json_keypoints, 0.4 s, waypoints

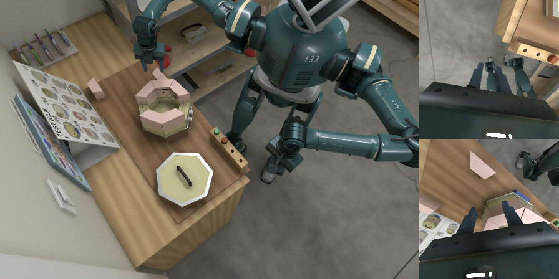R 258 -488 1003, 0 0 -100, -43 90 0, 56. L 401 113 992, 1 0 -100, -36 -93 0, 27. Base. Camera 831 69 1872, -41 -21 -89, -48 88 2
{"right": {"points": [258.4, -487.0, 1122.8, 274.5, -522.0, 1002.9, 241.5, -453.1, 1002.7]}, "left": {"points": [399.9, 113.4, 1111.8, 392.1, 91.5, 991.8, 409.1, 135.1, 991.9]}, "base": [0.0, 0.0, 0.000]}

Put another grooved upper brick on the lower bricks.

{"right": {"points": [212.2, -516.3, 1057.6, 242.3, -540.3, 937.7, 181.8, -493.6, 937.5]}, "left": {"points": [399.5, 113.4, 1112.0, 391.8, 91.6, 992.0, 408.8, 135.2, 992.1]}, "base": [0.1, -0.1, 0.000]}
